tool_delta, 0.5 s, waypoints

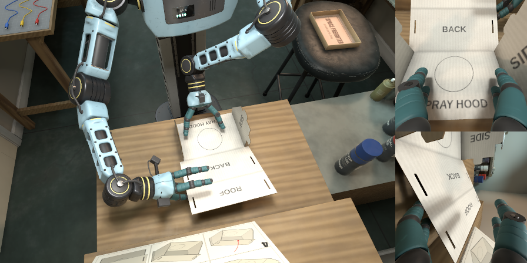R -12 705 210, 88 43 20, 42 -90 10, 112, tips 19 -68 130, 19 66 131, -19 66 131, -19 -66 131. L 12 774 435, 16 64 -75, -98 0 -21, 112, tips 19 66 131, 19 -66 131, -19 -67 130, -19 65 131. Base. Camera 801, -1 88 48, 100 1 0

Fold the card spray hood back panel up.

R533557476500501500500t500506502i500500500m500499500r500501500 L496500503501500500500i500500500m500503502r500502499 B500500500
